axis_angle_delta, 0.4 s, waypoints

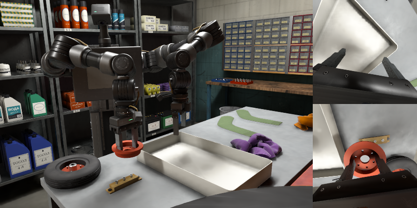R 588 -1 116, 0 0 -100, 50 -86 0, 58. L 472 249 120, 0 0 -100, -79 62 0, 110. Base. Camera 1403 -137 460, -93 28 -23, 30 95 -3

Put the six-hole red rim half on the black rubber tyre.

right position: -1.6 -4.1 -0.5; rotation: -0.02 0.01 1.00 4.0; gripper: 6.2
left position: 0.0 0.0 0.0
base: 0.0 0.0 0.0
